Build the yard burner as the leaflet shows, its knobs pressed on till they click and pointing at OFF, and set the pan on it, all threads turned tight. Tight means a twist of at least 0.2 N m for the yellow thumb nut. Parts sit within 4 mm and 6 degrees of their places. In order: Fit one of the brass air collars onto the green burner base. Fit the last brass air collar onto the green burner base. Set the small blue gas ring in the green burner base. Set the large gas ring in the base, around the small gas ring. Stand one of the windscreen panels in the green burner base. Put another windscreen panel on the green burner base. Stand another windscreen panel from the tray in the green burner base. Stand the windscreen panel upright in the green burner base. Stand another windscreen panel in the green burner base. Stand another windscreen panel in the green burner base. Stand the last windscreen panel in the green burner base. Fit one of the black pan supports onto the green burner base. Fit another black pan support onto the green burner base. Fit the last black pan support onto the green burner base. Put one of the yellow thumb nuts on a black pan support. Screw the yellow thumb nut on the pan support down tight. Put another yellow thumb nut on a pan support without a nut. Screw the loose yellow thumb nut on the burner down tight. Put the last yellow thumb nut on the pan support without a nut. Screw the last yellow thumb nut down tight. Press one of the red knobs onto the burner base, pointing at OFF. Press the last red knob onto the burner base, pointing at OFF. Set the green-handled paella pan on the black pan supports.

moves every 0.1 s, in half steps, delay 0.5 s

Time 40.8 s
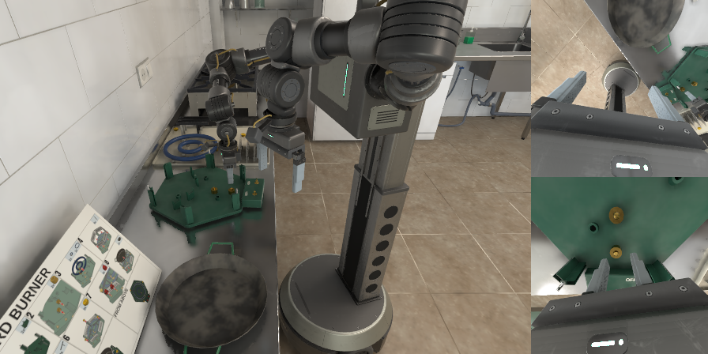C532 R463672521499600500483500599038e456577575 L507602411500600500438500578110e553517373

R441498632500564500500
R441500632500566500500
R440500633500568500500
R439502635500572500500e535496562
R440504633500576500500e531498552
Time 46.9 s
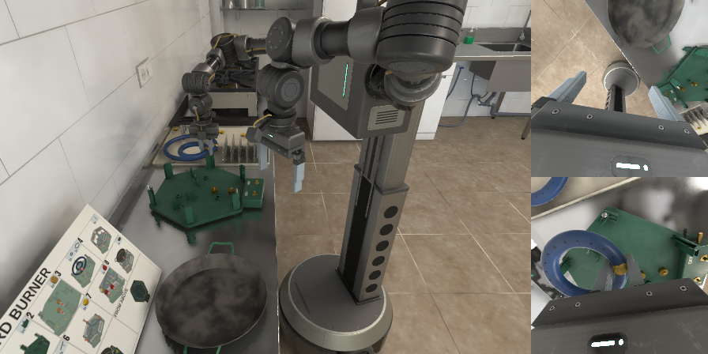C532 R438662546500600500600500494024e458569601 L507602411500600500438500578110e553517373

R506536476
R503528490
R502520497
R501512498
R501508498
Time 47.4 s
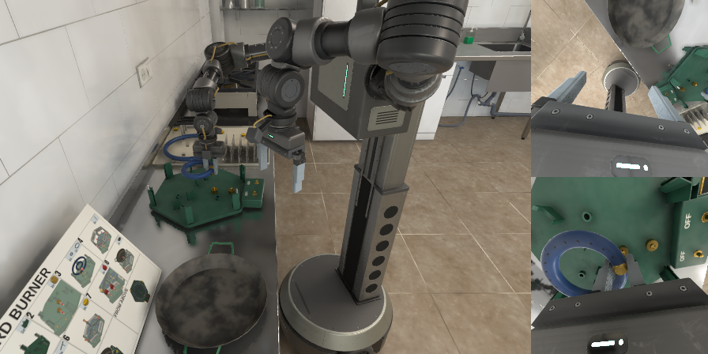C532 R446669521500600501600500492024e455574576 L507602411500600500438500578110e553517373

hold
R500502500
hold
hold
R502500501
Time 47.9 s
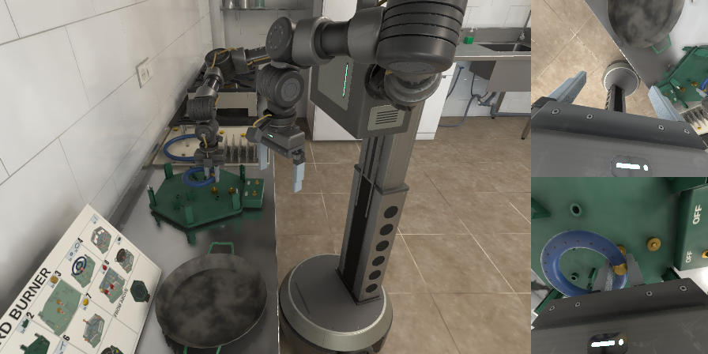C532 R447675519500600500600500492024e456578572 L507602411500600500438500578110e553517373

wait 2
R500498500
hold
R500504500499502502500
R500514500
R500524503497502500500
R499528502
R499526502
R500522500
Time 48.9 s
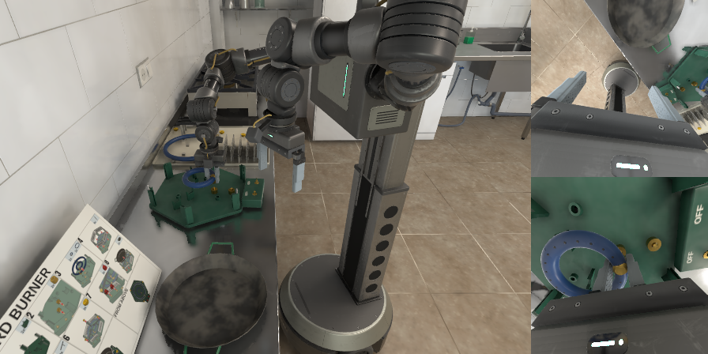C532 R447676519500600500600500492024e456579572 L507602411500600500438500578110e553517373

R500514500
hold
hold
hold
R502500501500502500510
